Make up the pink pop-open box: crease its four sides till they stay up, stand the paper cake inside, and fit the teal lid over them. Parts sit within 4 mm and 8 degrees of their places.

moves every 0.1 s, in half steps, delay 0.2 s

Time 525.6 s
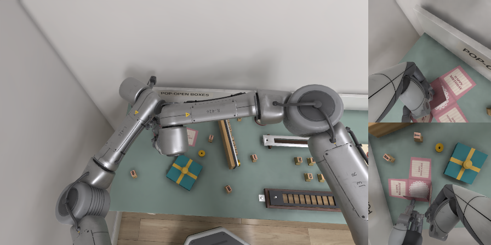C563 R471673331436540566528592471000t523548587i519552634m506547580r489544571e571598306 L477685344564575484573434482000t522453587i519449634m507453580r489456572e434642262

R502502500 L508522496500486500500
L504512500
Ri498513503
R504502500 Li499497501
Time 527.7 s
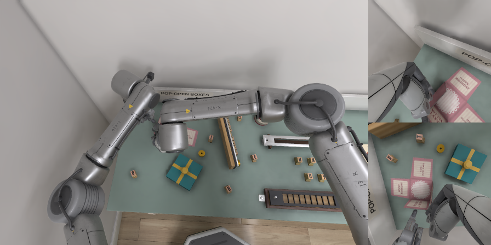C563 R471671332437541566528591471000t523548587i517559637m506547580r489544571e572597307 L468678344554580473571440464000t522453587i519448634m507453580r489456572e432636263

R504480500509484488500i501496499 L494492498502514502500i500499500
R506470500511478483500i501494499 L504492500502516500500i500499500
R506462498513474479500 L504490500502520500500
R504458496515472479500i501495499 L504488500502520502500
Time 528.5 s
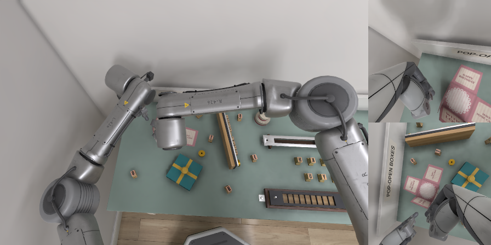C563 R472661331430546554551586492000t523548587i519553635m506547580r489544571e571588305 L462674345540584462560445442000t522453587i519451633m507453580r489456572e431632263

R518508469515472479500 L506490500502520500500i499498501
R523512473515472479500 L506490500502520500500
R527512477513474477500 L506490500502520500500
R533510484513474477500e500480494 L504490498500520502500
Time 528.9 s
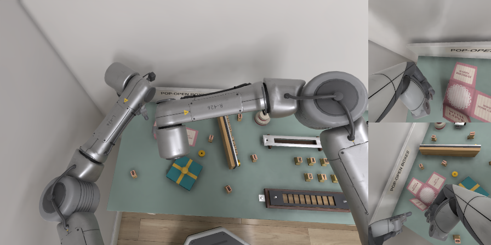C563 R475661325428553545563576513000t523548587i519552635m506547580r489544571e571583303 L462672345534584458551446433000t522453587i519449634m507453580r489456572e431630264

R537506490515472479500 L504490498500520502500
R540502498515472479500 L504490498502520500500
R540500504513472477500 L506490500502520500500
R540500508513472477500 L506490500502520500500
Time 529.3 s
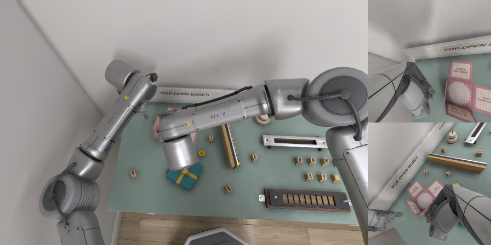C563 R481664321429560536570563534000t523548587i519552635m506547580r489544571e571578302 L462670345527584453541446426000t522453587i519449634m507453580r489456572e432628265

R539498512513472477500 L506490500502520500500
R537498516515472479500 L504490500502520500500
R535500518515474479500 L504488500500520502500
R533504520515474477500 L506490502500520502500e512482509
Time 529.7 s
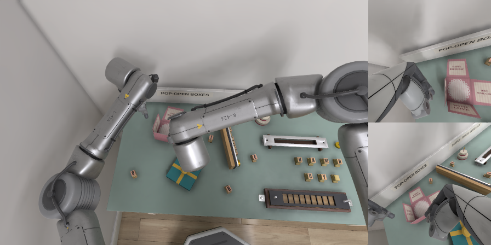C563 R489664323433568528570547554000t523548587i519552635m506547580r489544571e576574301 L462669345520585451530447420000t522453587i519449634m507453580r489456572e433627265

R531506522513472477500 L506490502502520500500e510488509
R527508523513472479500 L504490502502520500500e512494509
R523510525515472479500 L506492502502520500500e513494511
R519512529515472479500 L506492504502520500500
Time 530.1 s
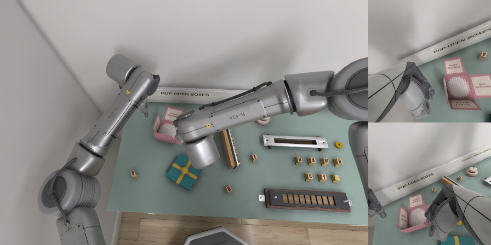C563 R496666327439576522563529572000t523548587i519552635m506547580r489544571e579571301 L463667346512585449518448417000t522453587i519449634m507453580r489456572e434625266

R517516529515472477500 L506494504502520500500
R513518529515474477500 L506496506500520500500
R509520526515474479500 L506496506500520502500
R507524526515472479500 L506496504502520502500
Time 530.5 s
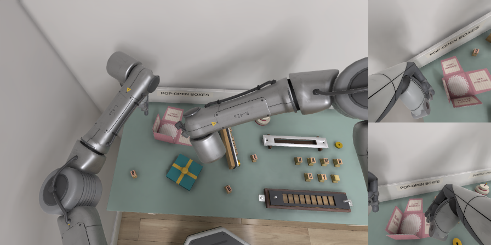C563 R500669333448583519550512586000t523548587i519552635m506547580r489544571e580570301 L463666347504586449505449414000t522453587i519449634m507453580r489456572e435623267

R503526522513472479500 L506496504502520500500
R499528516515472479500 L506496504502520500500
R495532512515472479500 L506498506502520500500
R492534506515472479500e460518496 L504498504502520500500
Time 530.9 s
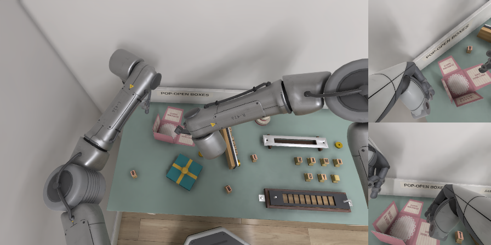C563 R502674338457588518535498594000t523548587i519552635m506547580r489544571e577572301 L463666349497586449495449414000t522453587i519449634m507453580r489456572e437622269

R488534501515472477500 L504498504500520500500
R486532499515472477500 L506496504500520502500
R486532497515474479500 L506496504502520502500
R490526497513476483500 L506498504502518500500
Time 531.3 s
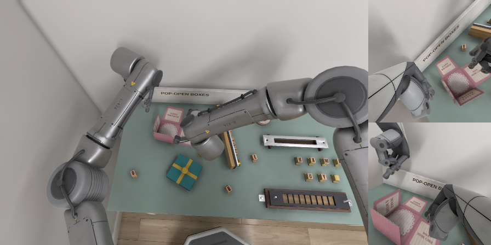C563 R500682341469593520510482598000t523548587i519552635m506547580r489544571e570575300 L464666351489586451480450416000t522453587i519449634m507453580r489456572e440621270

R492518496511480485500 L504498502502514500500
R496510496507488490500 L504498498500508500500
L504498496500504500500
R502498498
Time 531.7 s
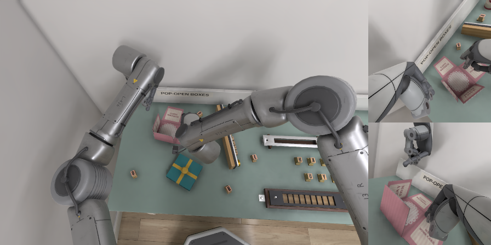C563 R498688341478595524490474596000t523548587i519552635m506547580r489544571e563578299 L464666352482587453470450419000t522453587i519449634m507453580r489456572e442621272

L502498498
R504498496
R507500486502492500500 L502498498500502500500
R511502479504482500500 L504498498500506500500
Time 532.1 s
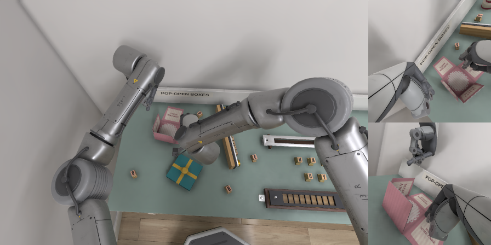C563 R498689341479595524488473595000t523548587i519552635m506547580r489544571e562578298 L464666352482587454469450419000t522453587i519449634m507453580r489456572e442621272

R513510477504478500500 L506500498500510500500
R513516481504480500500 L506500498500512500500
R507518488502486500500 L506502498500512500500
R502514496 L504502498502512500500
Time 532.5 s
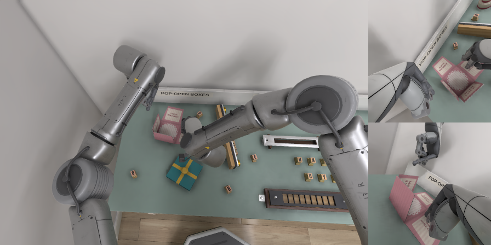C563 R499690338477594524478471593000t523548587i519552635m506547580r489544571e565578299 L464666352480587454465450421000t522453587i519449634m507453580r489456572e442621272

R492506498500496500500 L504502498502512500500
R480502495500494500500 L504500498500512500500
R464502492500492500500i499500500 L506502498500512500500
R452502490500490502500 L506502500500512502500
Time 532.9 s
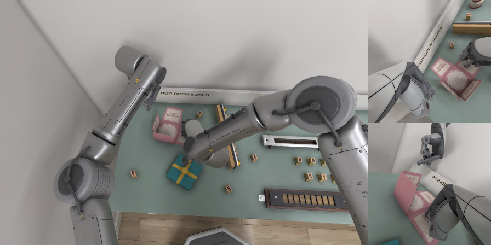C563 R499692336475594523471470591000t523548587i519552635m506547580r489544571e566580300 L465667353476587457458451424000t522453587i519449634m507453580r489456572e443621272

R449502487500488502500e465512488 L504502498500512502500
R449502483500488500500i500499500e465512488 L504502498500512500500
R451502477500488500500e469512488 L504502498500512500500
R455502472500490500500e472514491 L504502498500512500500
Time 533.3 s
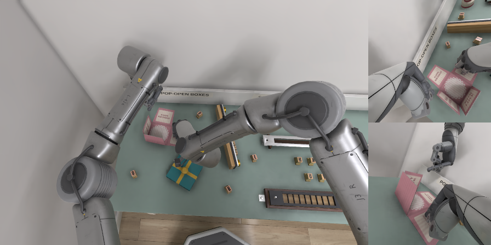C563 R490692335473594522466469589000t523548587i518552635m506547580r489544571e561581299 L466667353472587459452450428000t522453587i519449634m507453580r489456572e444621273

R464502464500490500500 L506502498500512500500
R468502456498488500500 L506500500500512500500
R475502451498488500500 L506500498500512500500
R479502451500488500500e494514502 L506500498500512500500
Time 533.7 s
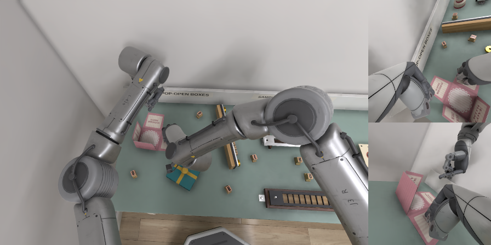C563 R481692330472594520459469586000t523548587i518552635m506547580r489544571e555582296 L466668353468587461446450432000t522453587i519449634m507453580r489456572e445621273

R482502457500490500500i500498499e505522510 L504502498500510500500
R488502469498492502500 L504502498500508500500
R497502482498494502500i500497499 L504500498
Ri499500500
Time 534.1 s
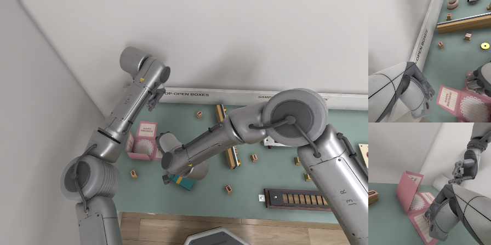C563 R475692320471594518451469582000t523548587i519552634m506547580r489544571e554583296 L466669354465587464440450438000t522453587i519449634m507453580r489456572e446621274

hold
Ri500498499
Ri500497499 L502502496
Ri500499500 L502518496
R502504498502502500500i500499500 L500540496
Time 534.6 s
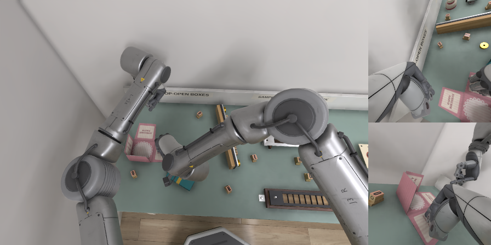C563 R475692318470594517450469581000t523548587i518552635m506547580r489544571e555584297 L467669354465587465439450438000t522453587i519449634m507453580r489456572e446621274

Ri500498499 L500566494
L500584492
R502506498 L500576492
R502508498i500499500 L502558494e508524498
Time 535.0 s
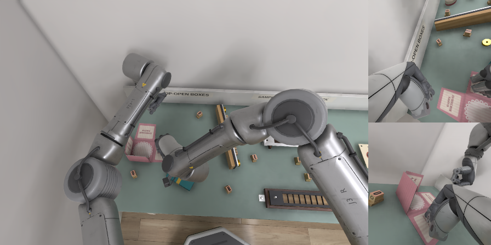C563 R475692318470594518450469581000t523548587i519551634m506547580r489544571e555584297 L466677353465587464439450438000t522453587i519449634m507453580r489456572e446626273

L502538496
L502526496
L500516494
L500508492
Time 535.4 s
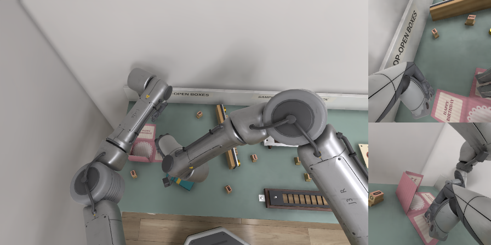C563 R475692318470594518450468581000t523548587i519551634m506547580r489544571e554584297 L466690353465587464439450438000t522453587i519449634m507453580r489456572e446632272

R502508498 L501502490
L501500488
L499494488
L499492488i499497501
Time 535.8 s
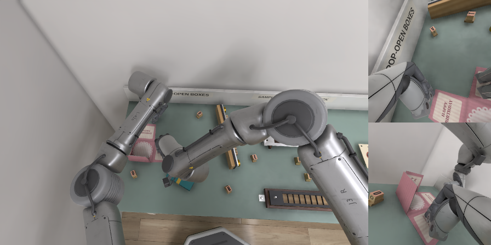C563 R475692318470594518450468581000t523548587i519551634m506547580r489544571e554584297 L466692352465587465439450438000t522453587i519451634m507453580r489456572e445634271

Ri500501500 L500498496i500498501
L504506504i500499500
Ri499502500 L504508500
Ri500499500 L501502490
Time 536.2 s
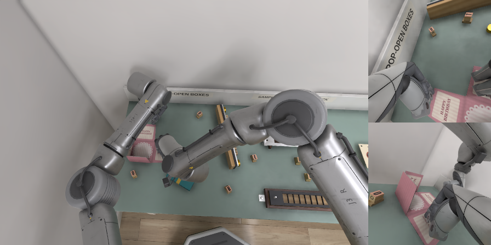C563 R475692318470594518450468581000t523548587i519550634m506547580r489544571e554584297 L466692350465587465439450438000t522453587i518447635m507453580r489456572e443634270

Ri499501501 L499494486i499496501
L499490484i499496501
Ri499505501 L501482486
Ri499504501 L501472486i500498501
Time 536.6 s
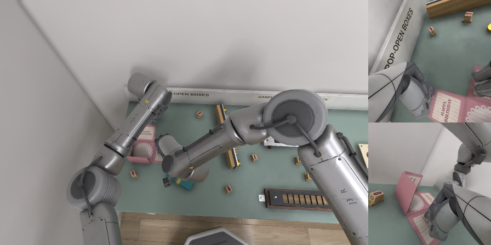C563 R475692318469594518450468581000t523548587i519549633m506547580r489544571e554584297 L466692350465587465439450438000t522453587i519450634m507453580r489456572e443634270

Ri499504501 L501462482
Ri499505501 L501454480i500498501
Ri499505501 L499452474i499500500
Ri499506501 L499458476i500502499
